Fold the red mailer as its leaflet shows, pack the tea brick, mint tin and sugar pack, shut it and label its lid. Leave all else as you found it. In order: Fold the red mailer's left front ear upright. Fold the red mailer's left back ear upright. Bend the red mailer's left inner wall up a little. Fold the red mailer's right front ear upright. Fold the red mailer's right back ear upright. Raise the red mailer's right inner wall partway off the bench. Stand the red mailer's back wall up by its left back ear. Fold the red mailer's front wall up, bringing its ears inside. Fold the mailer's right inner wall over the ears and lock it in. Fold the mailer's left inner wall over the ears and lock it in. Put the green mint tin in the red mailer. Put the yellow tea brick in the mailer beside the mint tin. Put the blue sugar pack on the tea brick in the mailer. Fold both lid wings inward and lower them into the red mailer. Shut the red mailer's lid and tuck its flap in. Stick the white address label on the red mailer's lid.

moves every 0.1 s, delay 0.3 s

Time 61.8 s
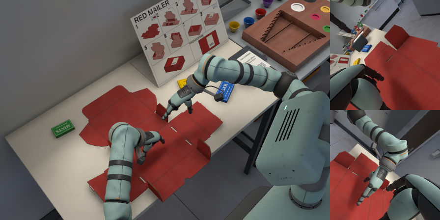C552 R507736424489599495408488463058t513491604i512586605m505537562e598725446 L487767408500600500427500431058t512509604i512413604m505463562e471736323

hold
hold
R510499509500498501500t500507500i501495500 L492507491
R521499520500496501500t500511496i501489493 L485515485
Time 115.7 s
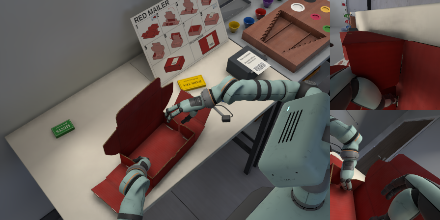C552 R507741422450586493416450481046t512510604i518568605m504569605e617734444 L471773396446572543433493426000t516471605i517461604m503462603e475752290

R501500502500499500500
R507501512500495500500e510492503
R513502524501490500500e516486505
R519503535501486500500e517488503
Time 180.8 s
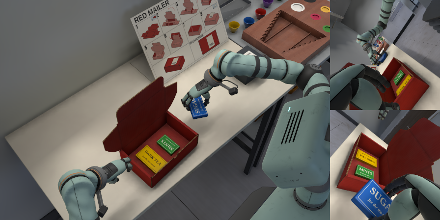C552 R523748440501600500404501473048t513509605i518569605m503570605e615721450 L467737370506595531432526432031t513483605i518439605m504439605e470740287

R464499463500484501500e452504486
R464498463500484500500e453501482
R464499463500485500500e453500479
R465502464500486501500
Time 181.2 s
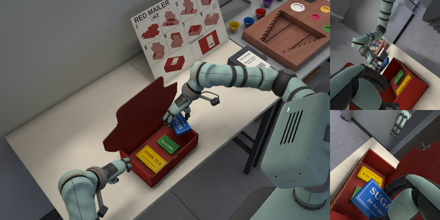C552 R507748424501600500413501451048t513509605i518569605m503570605e595724447 L467737370506595531432526432031t513483605i518439605m504439605e470740287

R473518472500489501500
R483532482500493501500
R493536492499496501500
R500534498
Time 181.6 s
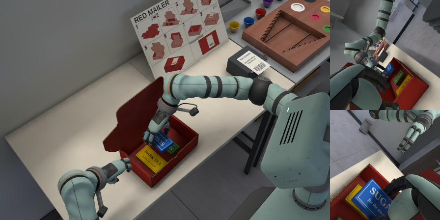C552 R490749407501600501427501432048t513509605i518569605m503570605e574723437 L467737370506595531432526432031t513483605i518439605m504439605e470740287

R502526500
R502516501t501510500i500494500m500496500
R501507500t500503500i500498500m500499500
Rt500499500i500501500m500501500
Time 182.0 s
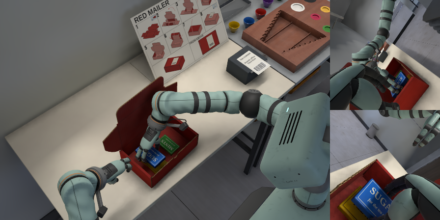C552 R485764402501600500432500426048t513509605i518569605m503570605e570731430 L467737370506595531432526432031t513483605i518439605m504439605e470740287

Rt500499500i500501500
Rt500498500i500502500m500502500
Rt500498500i500503500m500503500
Rt500496500i500504500m500504500
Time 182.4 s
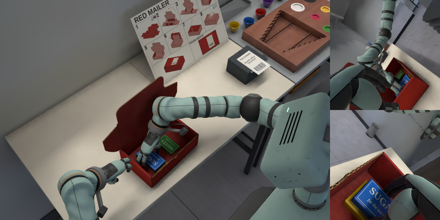C552 R485769402501600500432500427050t513507605i518570605m503570605e571734429 L467737370506595531432526432031t513483605i518439605m504439605e470740287

Rt500497500i500504500
hold
Rm500501500
hold
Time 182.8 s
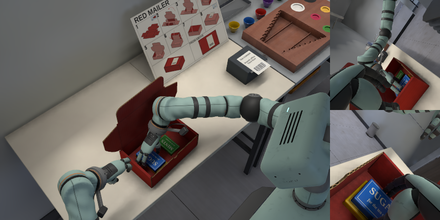C552 R485769402500600500432500427056t513505605i518573605m503573605e571734429 L467737370506595531432526432031t513483605i518439605m504439605e470740287

hold
R502499500
R502497500t500502500i500497500m500497500
R502486500501498502500t500507500i500491500m500492500
R502473500501496504500t500511500i500487500m500488500
R503461500500494506500t500511500i500488500m500489500
R505455503500492507500t500509500i500495500m500495500
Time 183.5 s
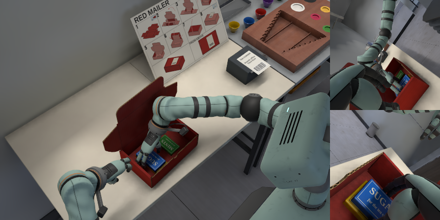C552 R485768402500600500432500426058t513504605i518574605m503574605e571734429 L467737370506595531432526432031t513483605i518439605m504439605e470740287

R513459512500491507500t500503500i500497500m500496500
R523467521499491507500t499503500
R529473528499491508500i500497500
R533479532500492507500t500507498i500495499m500497499 L501497502500501501500
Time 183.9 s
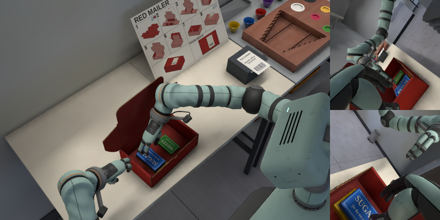C552 R486752403491600500441495420035t513515605i518562605m503563605e571728433 L467737370506595531432526432031t513483605i518439605m504439605e470740287

R534481533500492507500t500501500i499500500m501500500 L499492509502505502500
R533482533500491507500i500501500m500501500 L496487517503509503500
R533482534500492506500 L494483523504512504500
R532481534500492506500t500499500i500501500 L492480525505513505500
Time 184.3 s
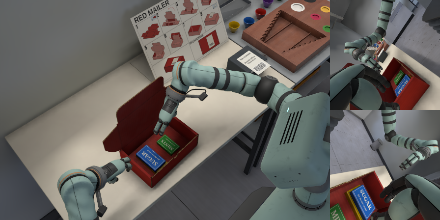C552 R498741416479598498452488413028t513519604i518559605m503560605e582725442 L466736371506595531430526433031t513483605i518439605m504439605e470740287

R526478535500491507500 L492479526506514505500
R517476536500491508500 L493480526506514505500
R501476536500491508500 L491484527506514505500
R486478534500491507500 L489488527506514505500
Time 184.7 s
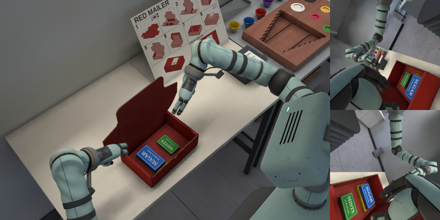C552 R511732431469595495466484408031t512518605i518561605m503561605e595723447 L463729381507593536418525449031t513483605i518439605m504439605e466733299

R477488525500493505500 L488494524505512505500
R477497515501495504500 L489499520504510504500
R486500506 L495500510
R496499501501500501500 L500499502501501501500
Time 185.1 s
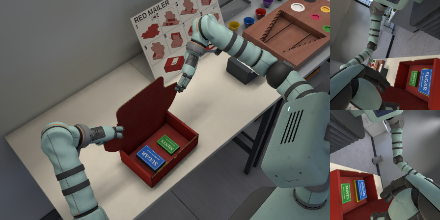C552 R509723446459591489481479404031t512517605i517561605m503561605e592715449 L458723394509590542407523471031t513483605i518439605m504439605e465722315

R501498498
hold
hold
hold
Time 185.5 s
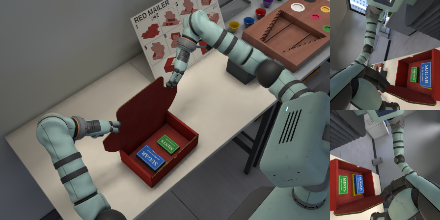C552 R503723449457589488485479403031t512517605i517561605m503561605e584711446 L455724398510589544405521478031t513483605i518439605m504439605e467717322

R501499499 L500499499
R501499499
hold
hold
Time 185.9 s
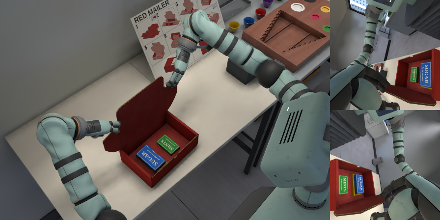C552 R503723449457590488485480403031t512517605i517561605m503561605e584711446 L455724398510589544405521478031t513483605i518439605m504439605e467717322

hold
R502507498 L501507498
R502515498 L502515498500500501500
R501518499 L502517499
R501516499500501500500 L502516499499499500500
R502509497499506498500 L503509498498493499500e504512498
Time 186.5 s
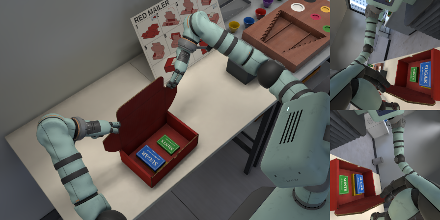C552 R504725449457590488485480403031t512517605i517561605m503561605e584712446 L455725398510589544405521478031t513483605i518439605m504439605e467718322

R502501496498513496500 L504502497496487499500e503513495
R503498496498516495500 L504498497495485498500
R503498496498516495500m500499500 L504498498495484498500
R502498496498515496500 L504498498496484498500
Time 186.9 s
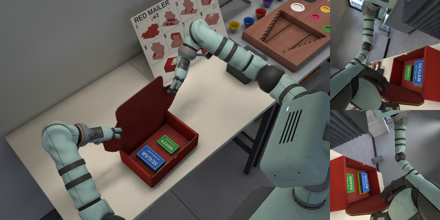C552 R504732449458590489480479404031t512517605i517561605m503562605e586717446 L456732398508590543406521473031t513483605i518439605m504439605e468723320

R502499495499515497500t501501500 L505498498497485498500
R502499494499515497500 L505498497497485499500
R503499494498515498500t502502500m500498500e510508500 L506498497498485499500t502498500
R503498494498515498500t502503500e510508500 L506499498498485498500m499502500
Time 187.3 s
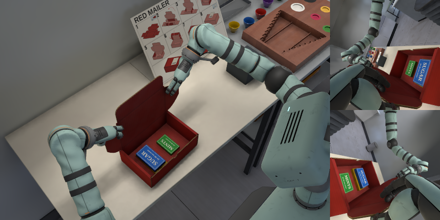C552 R505732448463593496457479412033t512516605i517561605m503562605e592720447 L457732397501593537416521450032t512484605i518439605m504438605e468728316

R502499495498516498500 L506499498498485498500t503497499
R501499495498516498500t503503500m500497499 L505499498498484498500
R502499494498515498500t503503500 L505499499498484498500t504497499m499502500
R501499494498515498500t504503500 L505499499499485497500t504497500m499503500
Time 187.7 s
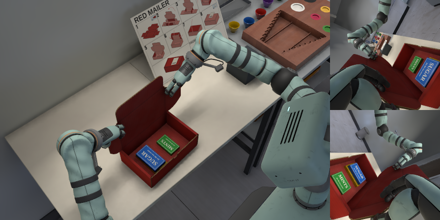C552 R506732445466594502437479425033t511516605i517561605m504562606e598722448 L459732396495594533430520432033t511484605i518439605m504438605e469732311

R501499494497515499500m499496499 L506499499499485497500t504497500
R501499495496515501500 L505499499500485497500
R501499495496516502500t504503499m499495499 L505499499502485496500t504497500e506511497
R501499495496516503500 L505499499503484496500t504498500m500504499
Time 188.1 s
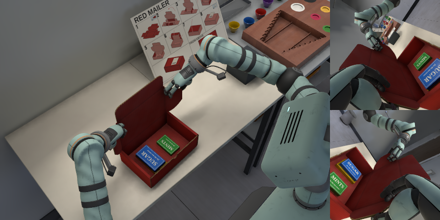C552 R506732443470595507421480443032t511517605i517561605m504563605e602723449 L461732396491595529448521417032t511483604i518439605m503437606e469735307

R500499495496515504500 L505499500503484496500
R500499495496515504500t505502500 L505499500504485496500m500505499
R500499495496515504500m499494498 L505499500504485496500t504499500m499506499
R500500495497516504500 L505500500504485497500
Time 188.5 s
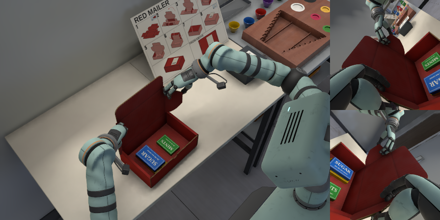C552 R506732441470595508410475464031t512518604i517561605m504563606e606724449 L463732396490595529470525408031t512482604i518439605m503437606e471739305

R500500495497516504500t504501500m499493498 L505500500505484497500t505499500m499506498
R499499496497515504500 L504499501505484497500t505499501m499507498
R499499496497515504500 L504499501504485497500t505500501e511513505
R499500496498516505500 L504500501504485498500
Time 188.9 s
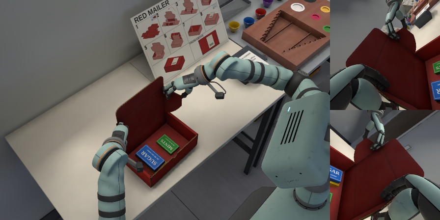C552 R506732439467594510406468487031t512518604i517561605m504563606e609727448 L465732396488594532493531405031t512482604i518439605m504437606e473743303

R499499496498516505500m499492497 L504500501505484499500m499508497
R499499496498516505500t505501500 L504499501505484499500
R498499496499516505500t505501501m498492497 L503499501505484499500t505499500m498508497
R498499496500516505500t505500501m498491497 L503499502506484499500m498508497
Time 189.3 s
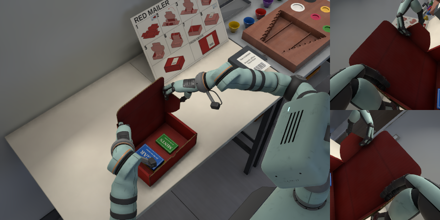C552 R505732437463592514408462509031t512518604i517561605m504563606e607731446 L467732398484592535516538409031t512482605i518439605m504437606e477748305

R499500496500515506500 L504500501506486500500
R504502495503509507500 L505502496506491504500t506499499m498509496
R509505493507504508500 L508505491508496508500
R512507490510502509500 L510507487509498510500
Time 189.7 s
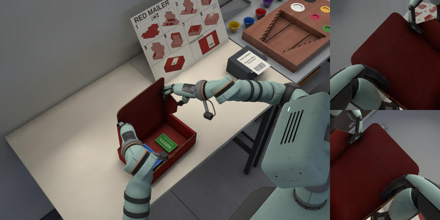C552 R503733436460589520416456530031t512518605i517561605m504562606e603737443 L469732399478590538536544418031t512482605i518439605m504437606e483753309

R514509489511502510500 L511508486510498511500
R513510490511502511500 L510510487511498512500t506499500m497509496
R512511491511502511500t506501500m498491496 L509511488511498512500
R512513492512502511500 L509513488510499512500
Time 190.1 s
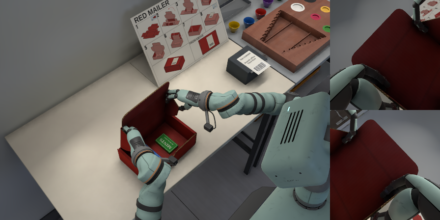C552 R505734432451582531424443531031t512517605i517561605m504561606e606744439 L472735397466582546537557426031t512482604i518439605m504438606e488759303

R512514492512502511500m497491496 L508514488510499511500t506499501
R511515493511502510500 L507515489511498511500
R510516494511502511500m497490496 L506516490511497511500m498510496
R509517495511502511500t506501499e518514481 L505516491511498511500t507499500e531512480
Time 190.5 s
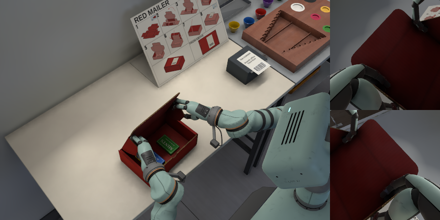C552 R510739428439566544436426521032t512517605i517561605m504562606e616752433 L477739393452566558525573437031t512483604i518439605m504438605e495765290

R508517496510502510500t504504500i500498501m498492498e515512483 L504516492510499510500t504497500i500503500m499508498e532511483
R506512499506500506500t501505500i500496500m499493499 L501513493506501506500t501495500i500505500m500507499e521506488
R505508502502497502500i500495500m500494499 L498508495501503503500m500506499e503500490
R504506503503495497500t501506500i500494500m500493499 L498506496497504504500t501494500i500505500e488493490
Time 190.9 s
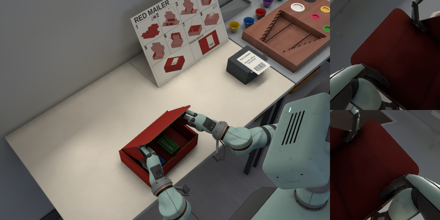C552 R514744424429546554449414506031t512518605i517561605m504563606e625759425 L481744389442546567511586450031t512482605i518439605m503438606e506770279

R503506502506494493500t502506500i500495500 L499506497493505506500t502494500i500505500e479488489
R502504501508494491500t502507500i500495500 L500504498491507508500t502493500i500505500e471484490
R502503500510493490500i500494500m499493499 L500503498490508510500t502493500i500505500m499507499e465479490
R502503500511491490500t502507500i500494500m499493499 L500503498490509510500t502493499i500505500m499506499
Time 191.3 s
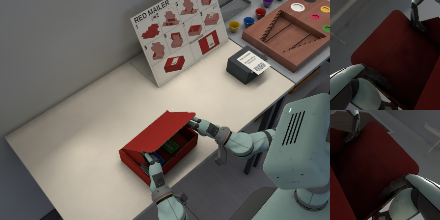C552 R516748424425538554452412496028t510520605i517556605m504564606e630757426 L481748387441539571500588452028t510481605i518444605m505436606e508770274

R501502499510491491500t502503499i500494499m500498499 L500502498490509510500t502498500i500505500m500501500
R501502499509493492500t502501499i500494499 L500502499491507509500i500506500
R501502499509495492500i500494500 L501502499492505508500i500506500
R502501499508496493500 L501501499493504508500t501498500m500501500
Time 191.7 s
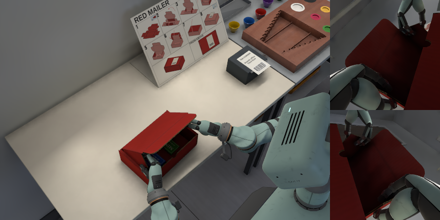C552 R516750424424541551442422477016t511525605i517550606m503559606e632748434 L481750387444541572482578441016t511475605i518450605m503441606e494761269

R502501499508496494500t501503499i500499499m500498500 L501502498494504508500t501489497i499505498m500505499
R502505498508499497500t501512497i500494497m500495499 L502505498497501508500t500496500i500502500m500503500
R501508497506503501500t500503501i500499500m500495500 L503507498501497507500t500495500i500501500m500506500
R501505498t500501501m500496500 L502505499t500498501m500505500
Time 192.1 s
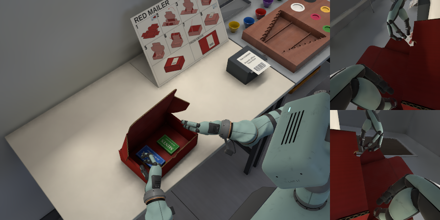C552 R517752424425543550437433462012t512527604i518544606m504558605e632740440 L481752387445543571467567434013t512474605i518456606m504441606e484752267

R501500499501501501500t500501501m500496501 Lt500495500m500506500
R501499500501500500500t500504500m500496500 Lt500495500m500506500
Rt500505500m500495500 Lm500505500
Rt500505500m500495500 L501498499m500506500
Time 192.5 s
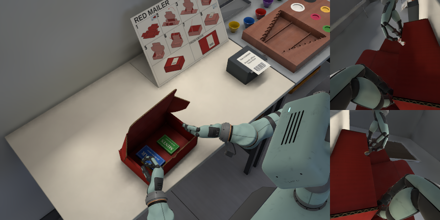C552 R517754423426539554435437457004t512530604i517540605m504553605e632742439 L482754386440539570461562432003t513468605i518458606m504447606e486754267

Rm500495500 Lm500506499
R501498499m500495500 Lt501495498i499503499m500501499
Rt501503499i500498499m500498499
R501498499t501506498i500496499
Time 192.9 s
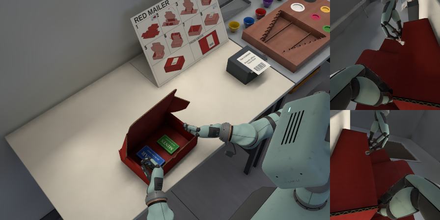C552 R517754424426539555435438456000t512533605i518542605m504548605e632742439 L482754386440539570461562432000t512465605i518457606m504453606e486754267

Lt501494498i500504498m499500500
Lm500501500
hold
R502496501499498497500t501503499i499498499m500501500 L499496498497502500500t501497499i500502499m500499500
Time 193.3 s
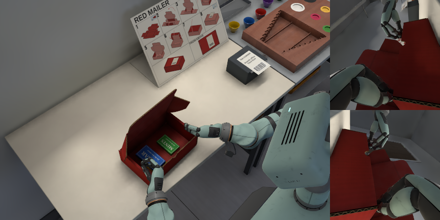C552 R517754423426539555435437456000t512535605i518542605m504544605e632742439 L482754386440539570461562432000t512464605i518457606m504455605e486754267

R503492505498494491500t501495500i500506501m500507501 L496492497492506498500t501506501i500495501m500493501
R504488507498491488500t501486500i500514501m500513501 L494489496488509497500t501515501i501485501m500486501
R505487507497490487500t501483500i501517500m500514501 L493488495486510497500t500518500i501484500m500486501
R505488507497490486500i500513499m500510500 L493488495486510497500i499487499m500490500
